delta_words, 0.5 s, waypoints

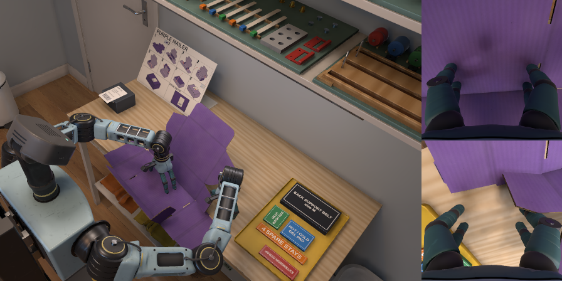R 146 1208 780, -4 100 8, -48 -9 87, 90, tips 18 -53 131, 19 53 131, -19 53 131, -19 -53 131. L -101 1236 929, 0 100 0, -58 0 82, 112, tips 18 66 131, 19 -66 131, -19 -66 131, -19 67 131. Base. Camera 2031, 6 73 68, 100 -8 0

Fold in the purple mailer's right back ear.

R left 96 up 7 away 21 tipnear 4 ccw 17 tipright 2 close 1t500500500i500499501m500500500r500499500 L right 2 down 9 away 1 ccw 1 close 3t500495503i500503501m500505502r500493503 B500500499
